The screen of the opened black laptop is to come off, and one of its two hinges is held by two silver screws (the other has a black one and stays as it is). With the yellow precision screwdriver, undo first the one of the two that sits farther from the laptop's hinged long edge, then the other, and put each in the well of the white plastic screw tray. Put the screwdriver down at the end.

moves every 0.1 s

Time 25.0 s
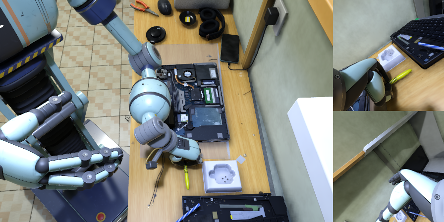C556 R473578296569532565567507426096t515488623i521606624m504606625r487607622e373623258 L516703333500600500400500497000t518465607i519445608m507455563r490457556e480667415

L499504501
L499502501500499500500
hold
hold
hold
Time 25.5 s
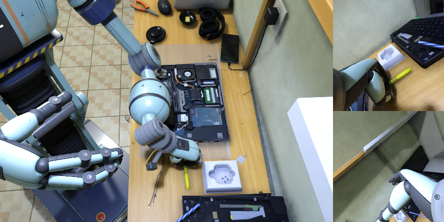C556 R473578296569532565567507426096t515488623i521606624m504606625r487607622e373623258 L516704333500600500400500496000t518465607i519445608m507455563r490457556e479667415

L500501501
L500503501
L499504501
L499504501
L499504501
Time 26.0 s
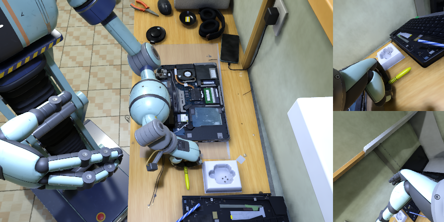C556 R473578296569532565567507426096t515488623i521606624m504606625r487607622e373623258 L516705333500600500400500496001t518465607i519445608m507455563r490457556e479668415

R499500501 L499499501
L499498501
hold
hold
hold
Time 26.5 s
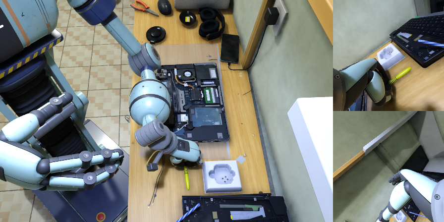C556 R473579296569532565567507426096t515488623i521606624m504606625r487607622e373623258 L516705333500600500400500496001t518465607i519445608m507455563r490457556e479668415

hold
Lt501497498i501503498
Lt500500499i500501500
Lt500501500i500499500
hold
